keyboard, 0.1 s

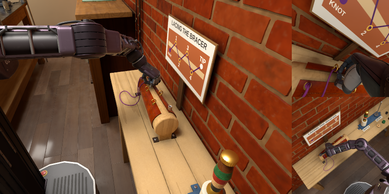R 30 457 693, -1 100 0, 98 1 -21, 0, tips 15 29 89, 16 42 91, 6 36 57, -8 34 51, -17 34 46. Base. Camera 568, 0 60 80, 100 -1 0

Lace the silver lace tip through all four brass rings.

> a3 r11 s3 q2
